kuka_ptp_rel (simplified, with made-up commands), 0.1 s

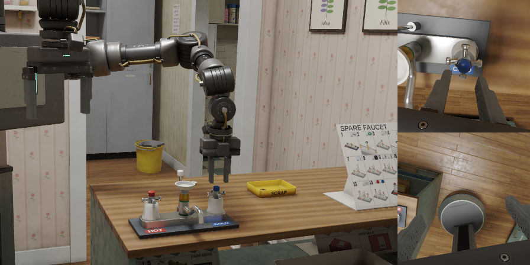R joints 130 6 -128 71 -74 47 148, 599 -157 397, 0 0 -100, 0 -100 0, 110. L joints 104 45 -122 87 -68 11 -84, 557 410 141, 0 0 -100, 59 81 0, 34. Torso joints 766. Base. Camera 1433 -717 550, -64 75 -19, 76 65 4

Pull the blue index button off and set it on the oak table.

L: PTP_REL {A1 -0.60, A2 0.59, A3 -0.03, A4 0.78, A5 0.53, A6 -0.78, A7 0.23}
